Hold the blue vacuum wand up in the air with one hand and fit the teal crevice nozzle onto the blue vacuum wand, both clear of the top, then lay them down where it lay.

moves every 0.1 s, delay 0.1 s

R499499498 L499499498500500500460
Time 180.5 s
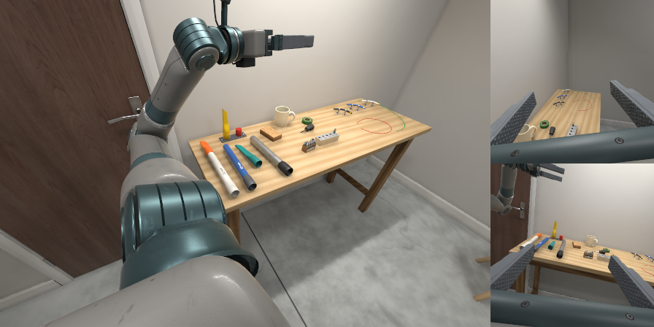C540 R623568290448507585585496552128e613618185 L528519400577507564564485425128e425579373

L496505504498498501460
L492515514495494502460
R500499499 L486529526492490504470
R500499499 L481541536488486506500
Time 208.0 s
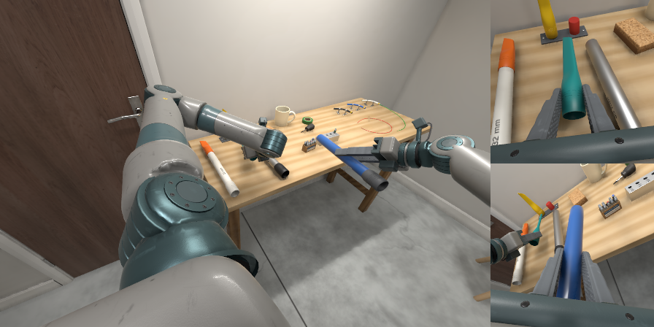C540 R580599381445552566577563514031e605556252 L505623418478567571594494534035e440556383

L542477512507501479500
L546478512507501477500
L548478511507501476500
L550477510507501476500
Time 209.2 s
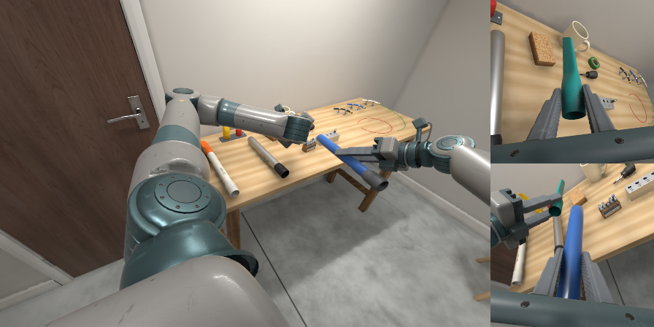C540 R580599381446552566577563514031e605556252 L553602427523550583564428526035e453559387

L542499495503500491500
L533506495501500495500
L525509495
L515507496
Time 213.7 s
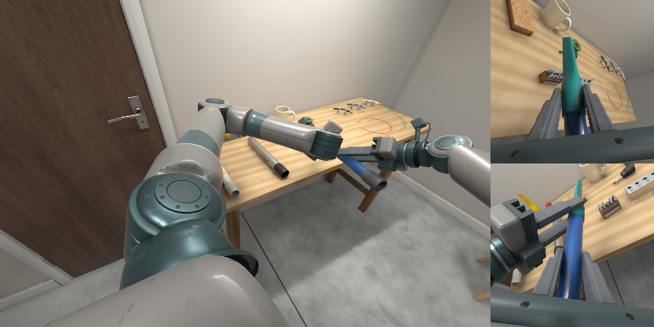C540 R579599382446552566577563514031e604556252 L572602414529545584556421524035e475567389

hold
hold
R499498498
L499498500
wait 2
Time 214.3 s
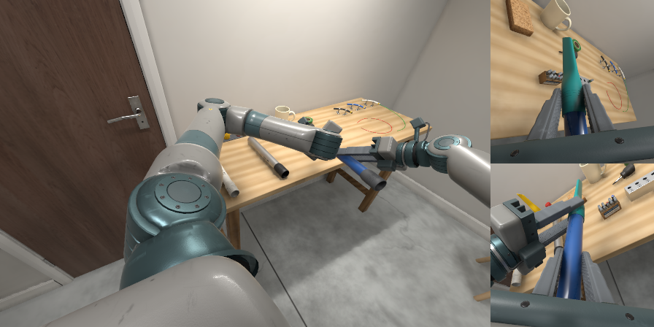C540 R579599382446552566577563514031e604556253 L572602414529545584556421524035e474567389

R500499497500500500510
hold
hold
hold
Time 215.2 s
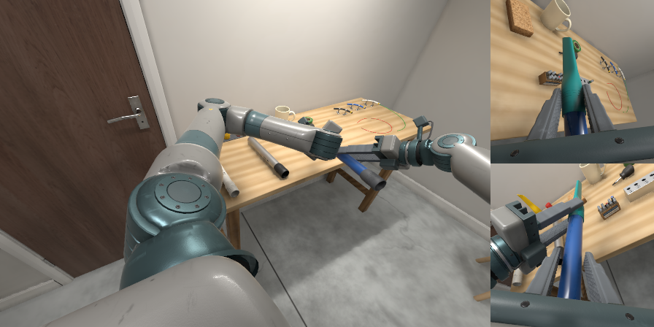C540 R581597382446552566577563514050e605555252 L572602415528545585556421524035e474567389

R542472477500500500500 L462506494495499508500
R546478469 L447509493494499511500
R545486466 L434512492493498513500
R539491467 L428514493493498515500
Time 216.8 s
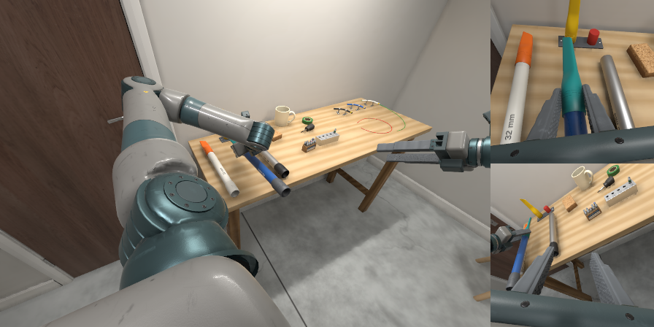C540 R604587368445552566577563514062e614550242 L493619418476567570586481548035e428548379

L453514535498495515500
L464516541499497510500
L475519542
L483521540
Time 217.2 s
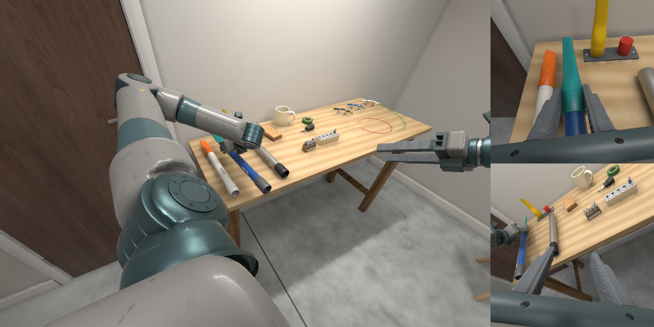C540 R604587368446552566577563514062e614550242 L476624428459563566584498554035e426547377

L490523529500500500500
L494523519
L498519509
L499514503
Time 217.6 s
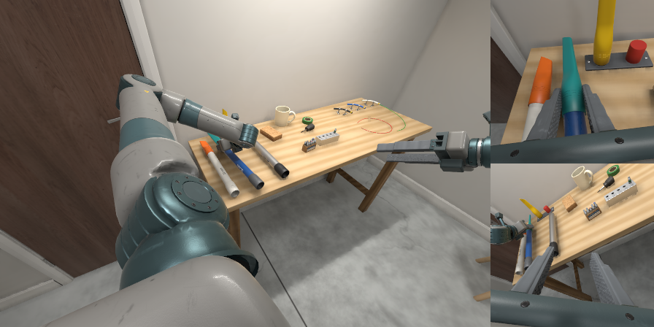C540 R604587368446552566577563514062e615550242 L472631439457562566584500554035e428548378

L500508500
hold
hold
hold
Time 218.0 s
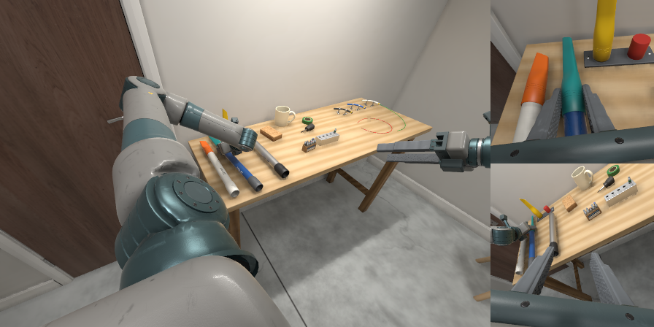C540 R604587368446552566577563514062e614550242 L471635440458562566584500554035e429549379

hold
L500499498
L500500499500500500519
hold
L500500499
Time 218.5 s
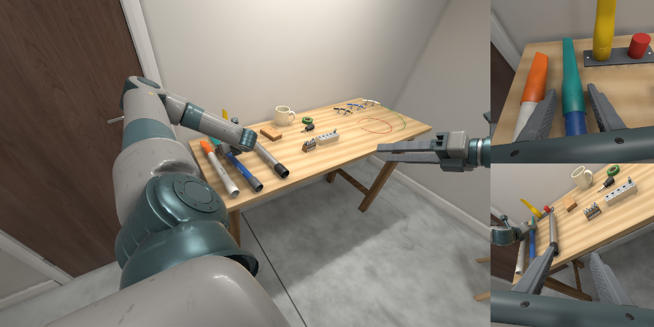C540 R604587368445552566577563514062e614550242 L472636440458562566584500554054e429549379

hold
L500498498
L499490498
L500479498
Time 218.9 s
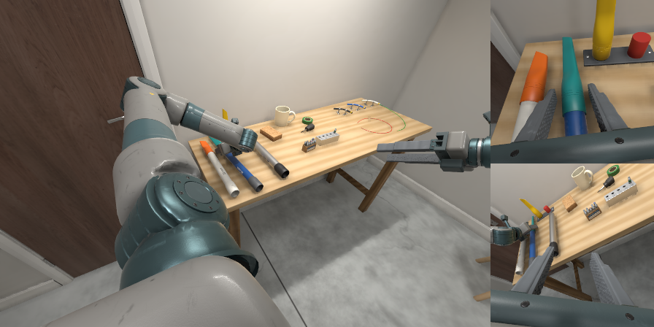C540 R604587368445552566577563514062e614550242 L472636440458562566584500554054e429549379

L501465496e489494495
L504454492e488494494
L506445488
L509440484
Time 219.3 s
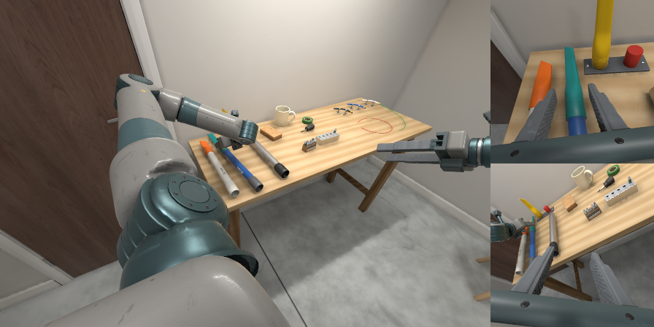C540 R604587368445552566577563514062e614550242 L472625439458562566584500554054e426547377

L509444483
L508451485
L505467489
L503481494
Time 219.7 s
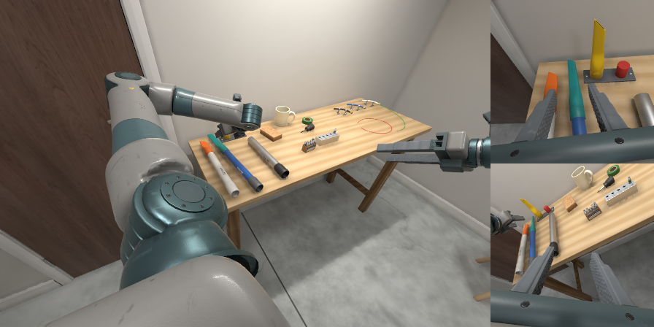C540 R604587368445552566577563514062e614551242 L475609435458563566584500554054e423545375

hold
hold
hold
hold
L511503496502501497490
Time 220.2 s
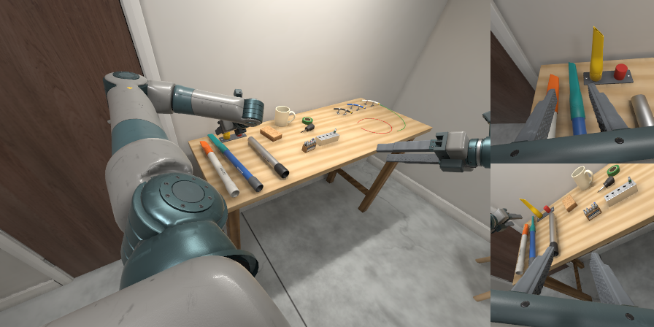C540 R604587368445552566577563514062e614551242 L476606434458562566584500554054e423545375

L524508494504501494500
L541514490505502491500
L552518488507502489500
L559520487507503487500
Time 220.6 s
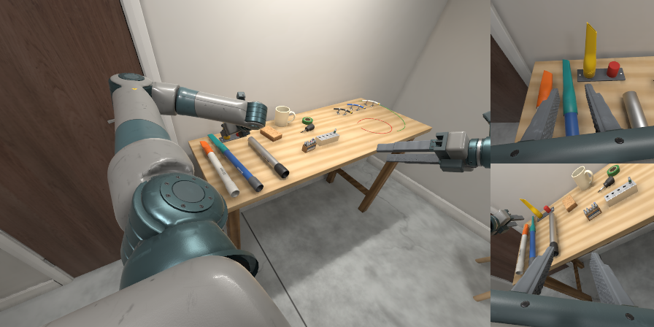C540 R604587368446552566577563514062e615551242 L482608433461562568585494553044e426546377

L562521486508503486500
L563521486508504486500
L562521486508504486500
L556519487507503487500
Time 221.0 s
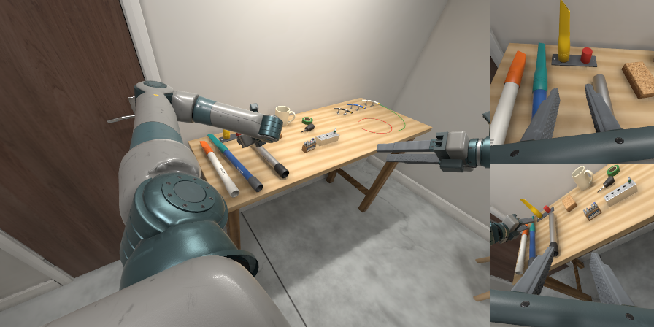C540 R604587368445552566577563514062e614550242 L501615429472561574584478549044e437553382

L547515489506503489500
L531510492
L516504495502501496500
L506501497
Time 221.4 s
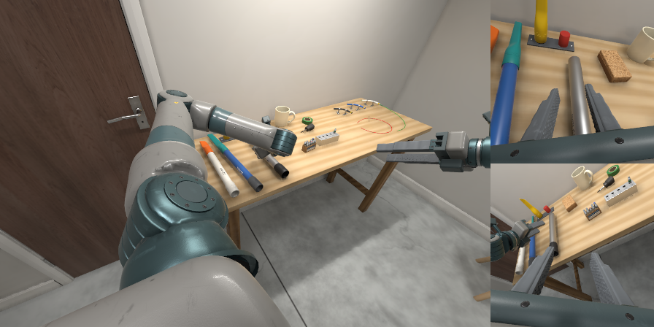C540 R604587368445552566577563514062e614550242 L516621426482559579582465545044e447560386

hold
hold
hold
L502505500
L504511501
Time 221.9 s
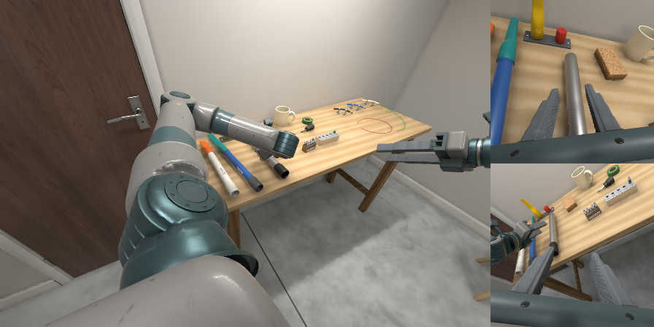C540 R604587368446552566577563514062e614550242 L518621425483558579582464545044e448561386

L507519502
L508523503
L508523503e515511502
L507521503e513508502
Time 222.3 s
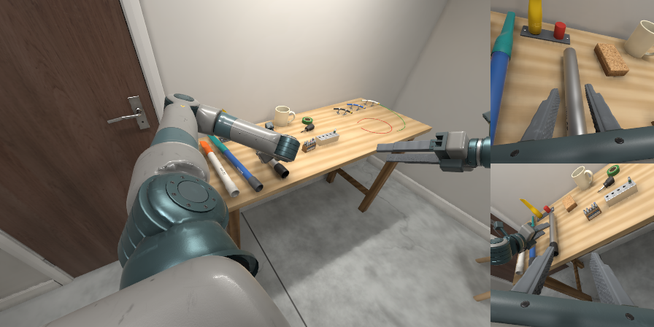C540 R604587368446552566577563514062e614550242 L520626426483558579582464545044e451563386

L506516502
L504511501
L502506500
hold
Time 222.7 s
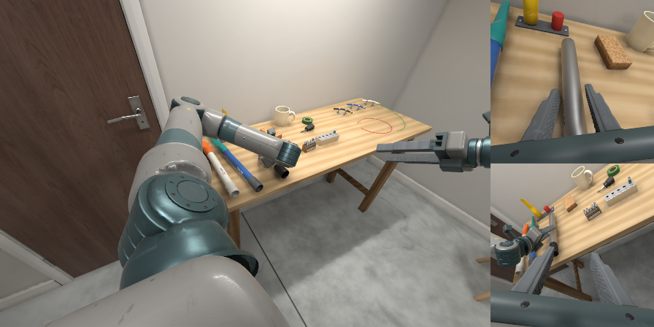C540 R604587368445552566577563514062e614550242 L522633428483558579582464545044e454566387

hold
hold
L500499498500500500485
hold
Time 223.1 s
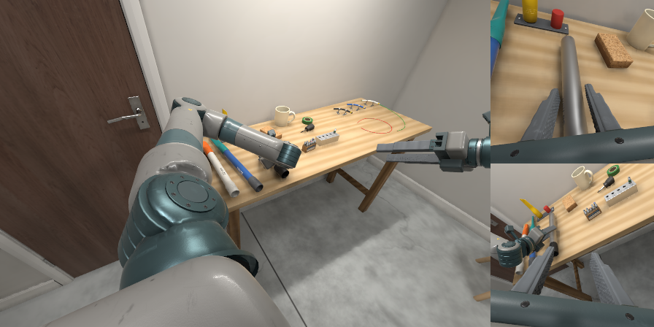C540 R604587368445552566577563514062e614550242 L522634428483558579582464545044e454566387

hold
L500498499
hold
L500498499501500500494
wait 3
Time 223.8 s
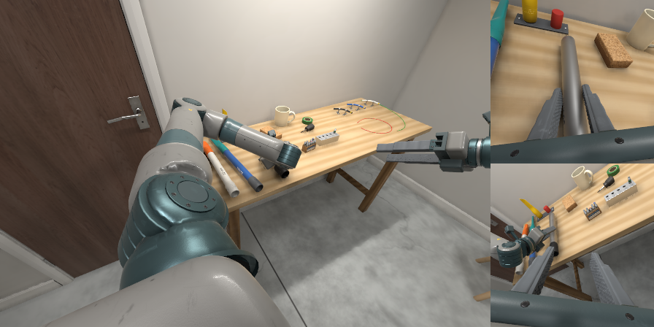C540 R604587368445552566577563514062e614550242 L522634428483558580582463544034e455566387

L500498499498500504500
L501498499495500509500
L502498500492500515500
L503498501490500519500
L504498501489501521500
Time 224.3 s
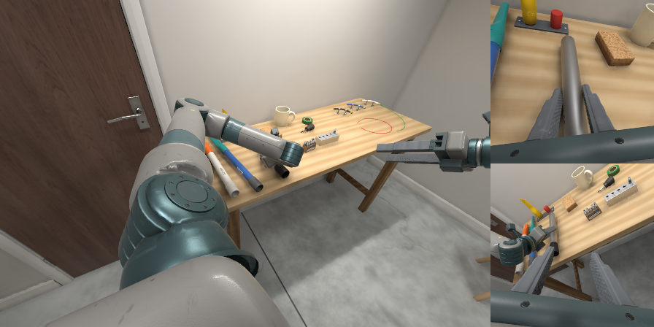C540 R604587368446552566577563514062e614550242 L523634428478560577584472546034e457567387

L504498501488501522500
L504499501488501523500
L504499501488500523500
L504498501488500523500
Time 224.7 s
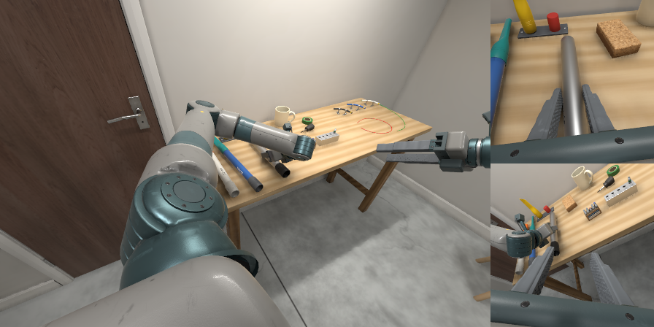C540 R604587368446552566577563514062e614550242 L524634429464562569588498547034e466569388

L504498501488500522500
L504498500489500520500e536500500
L504499500491500516500e533495500
L502498500494500511500e524494500
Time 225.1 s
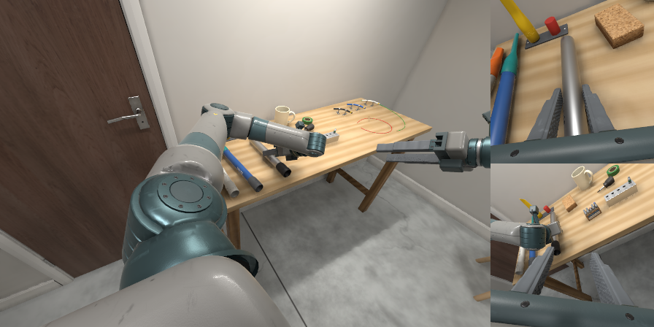C540 R604587368446552566577563514062e614550242 L525634429449560561585526546034e477571388

hold
hold
L500498499500501500510
L500498498500500500507
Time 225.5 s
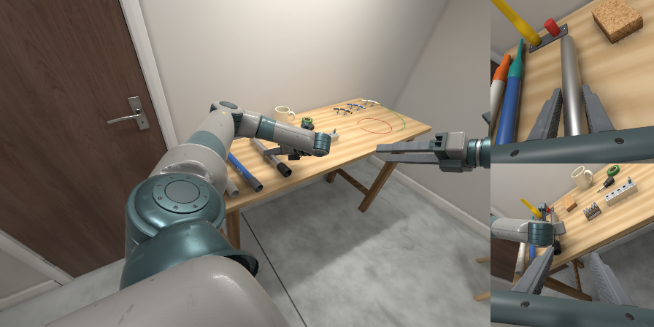C540 R604587368445552566577563514062e614551242 L526634430443558558582537544034e482570388

hold
L500499499500500500500
L499499499501500499500
L499499499503500495500
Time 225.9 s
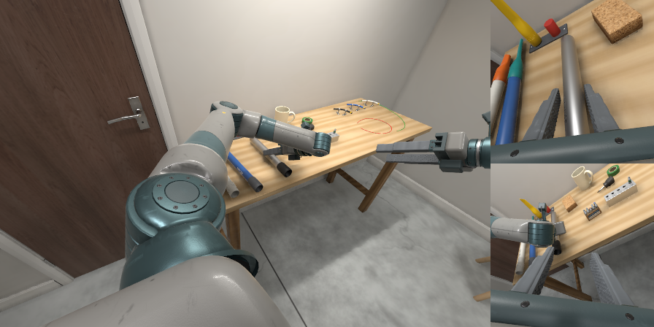C540 R604587368446552566577563514062e614551242 L526634430443558558582537544041e483570388

L499498498505500491500
L499498498508500485500
L499498499510500481500
L499498499512500479500
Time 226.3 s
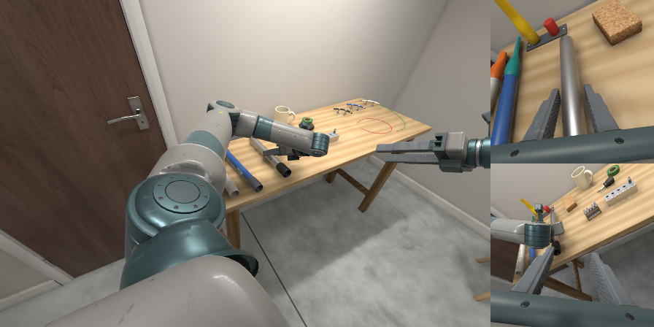C540 R604587368445552566577563514062e614551242 L526634429448560560585528545041e479569388

L499499499512500478500
L499499498512500477500
L499499498512500477500
L499498498512499477500
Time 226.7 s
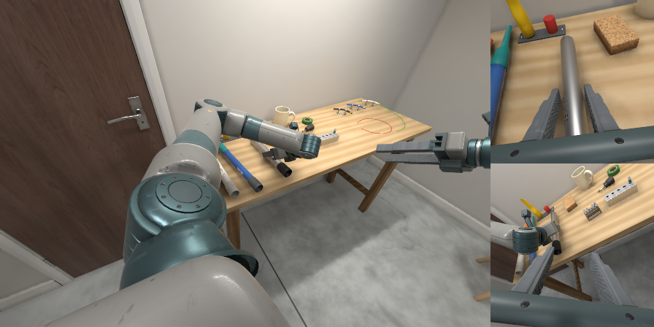C540 R604587368445552566577563514062e614551242 L526634430462562569588502547041e470568388

L499498498512499477500
L499498498511500479500
L499498498509500483500
L500498499506500488500
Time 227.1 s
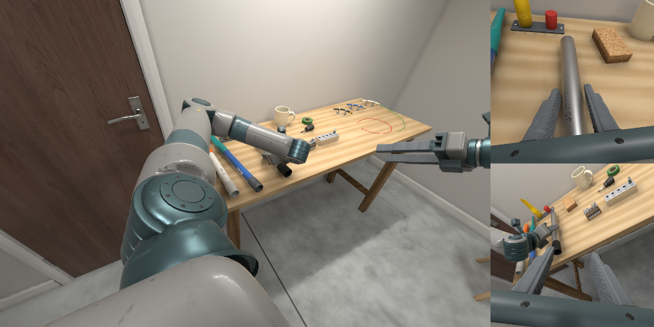C540 R604587368445552566577563514062e614551242 L525634429477560576585474546041e461567388

hold
L500499499
hold
hold
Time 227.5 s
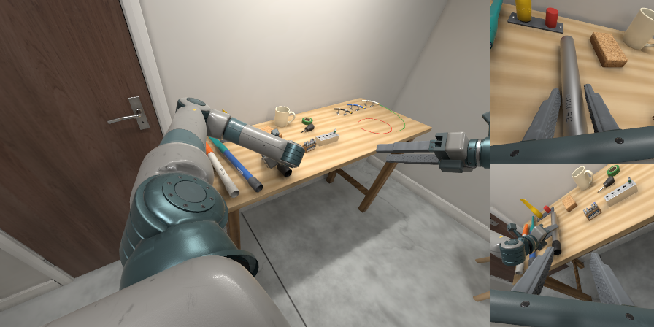C540 R604587368445552566577563514062e614551242 L526634429483558579582463545041e458566387

L499498499500500500487
hold
hold
hold
hold
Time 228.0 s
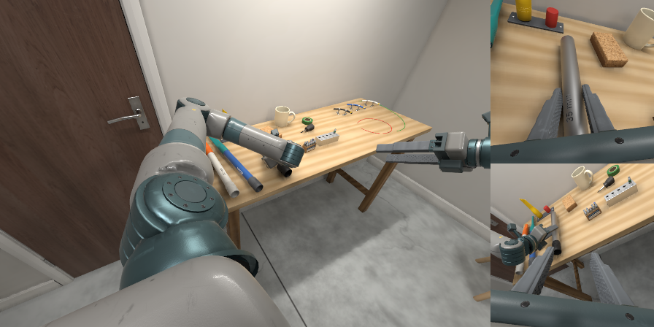C540 R604587368445552566577563514062e614551242 L525634429483558579582463545034e457566387

hold
L500498499498500505500
L501498499495500509500
L503498500492500515500
L504498500490500519500e528502504
L504498501489501521500
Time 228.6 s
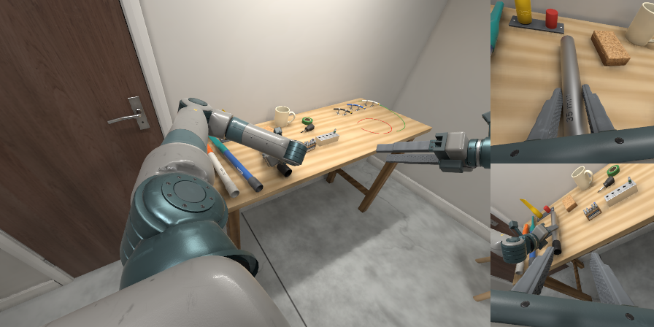C540 R604587368446552566577563514062e614551242 L526634430478560577584472546034e460567388

L504498501488501522500
L504499501488501523500
L504499501488500523500
L504498500488500523500
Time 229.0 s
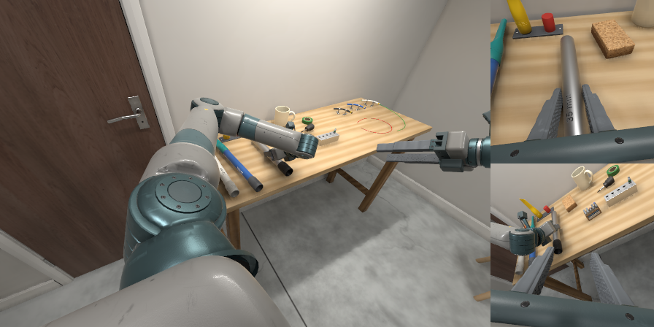C540 R604587368446552566577563514062e614550242 L527633430464563569588498547034e469567389

L504499500488500522500
L504499500490501520500
L504498500491501516500
L502498500494501511500
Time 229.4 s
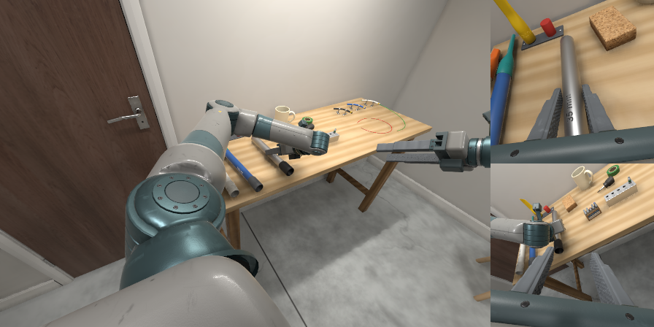C540 R604587368446552566577563514062e614550242 L528634431449560561585526546034e481569389

hold
hold
L500498499500500500510
L500498499500500500507
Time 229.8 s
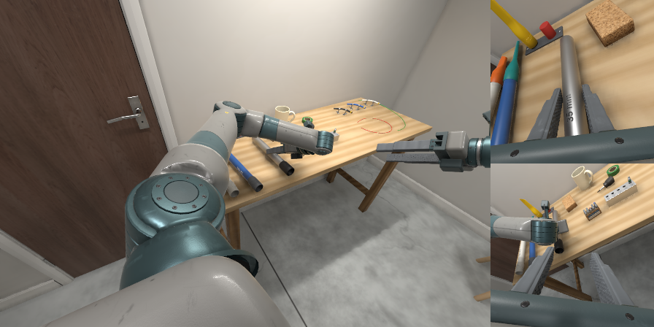C540 R604587368445552566577563514062e614550242 L529634431443558558582537543034e485569388

hold
hold
hold
hold
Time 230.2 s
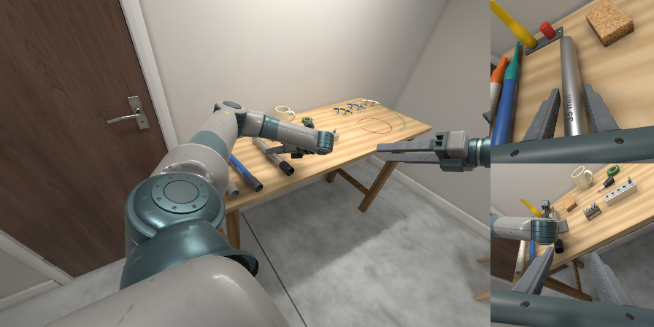C540 R604587368445552566577563514062e614550242 L529633431443558558582537543041e485569388

L502491500
L505483501e508490501
L509470501e510477502
L511459499e515464503
L513450494e516450503
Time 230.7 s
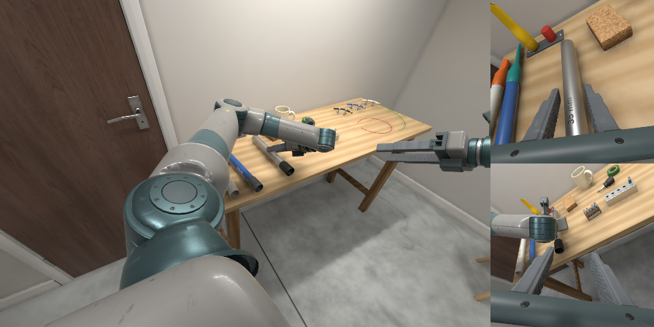C540 R604587368445552566577563514062e614550242 L530630432443558558582537543041e486567388

Re497504505 L513444490e518444501
Re497504505 L512443488e517443499
L510446488e515448497
L507459490e514460496
